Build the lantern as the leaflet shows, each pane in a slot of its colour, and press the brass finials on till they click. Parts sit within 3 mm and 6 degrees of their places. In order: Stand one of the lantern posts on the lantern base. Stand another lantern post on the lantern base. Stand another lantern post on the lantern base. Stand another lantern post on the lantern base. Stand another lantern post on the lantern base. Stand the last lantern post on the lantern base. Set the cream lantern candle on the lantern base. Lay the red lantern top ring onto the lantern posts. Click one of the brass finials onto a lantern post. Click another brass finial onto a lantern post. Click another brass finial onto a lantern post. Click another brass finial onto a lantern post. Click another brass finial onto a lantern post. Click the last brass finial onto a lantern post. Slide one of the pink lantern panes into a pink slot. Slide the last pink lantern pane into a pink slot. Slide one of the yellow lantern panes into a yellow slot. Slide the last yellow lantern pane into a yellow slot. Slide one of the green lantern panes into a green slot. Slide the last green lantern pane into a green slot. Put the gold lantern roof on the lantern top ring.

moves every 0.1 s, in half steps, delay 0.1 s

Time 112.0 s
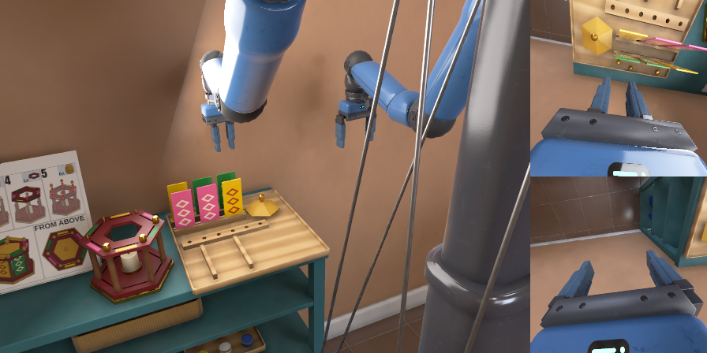C526 R566626543500600500410500457094e593580469 L470618524502600495408500462030e491560450

R500544500e500542500 L500542500e500542500
R500542497e500542500 L500540500e500544500
R500540497e500542500 L502540499e502544499
R500540500e500542500 L502540499e502542499
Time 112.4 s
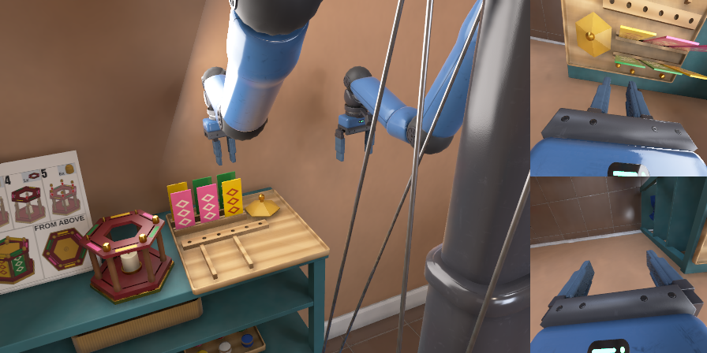C526 R566636543500600500410500457094e593589469 L470628524502600495408500462030e491569450

R500538500e500540500 L500538500e500542500
R500540500e500540500 L499540498e500542500
R500538500e500540500 L499540498e500542500
R500540500e500540500 L500542500e500542500
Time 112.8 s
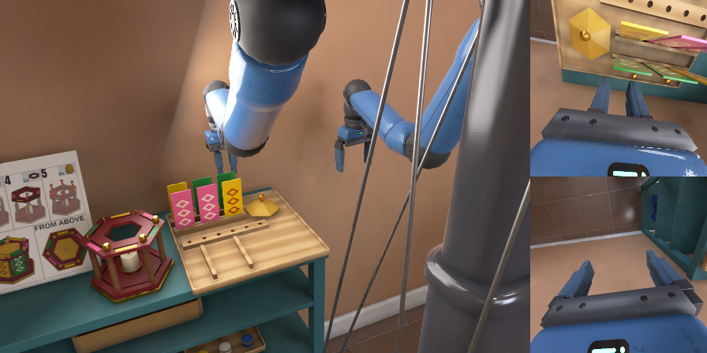C526 R566645543500600500410500457094e593599469 L470638524502600495408500462030e491578450

R500540500e500542500 L500540500e500542500
R500534500e500542500 L500532500e502542499
R500520500e498532501 L500520500e502534499
hold
